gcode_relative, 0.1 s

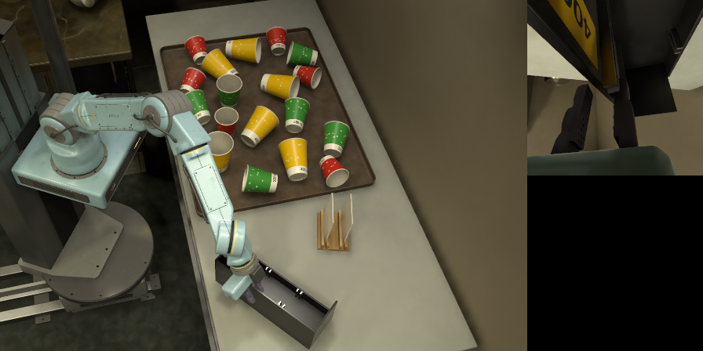R 705 -281 940, 44 -16 -88, 34 94 0, 24. Base. Camera 831 -904 2335, -12 56 -82, 96 29 5

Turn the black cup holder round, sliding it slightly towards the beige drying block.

G91 G1 X0.0 Y0.0 Z0.0 A0.0 B0.0 C0.0 S0.8
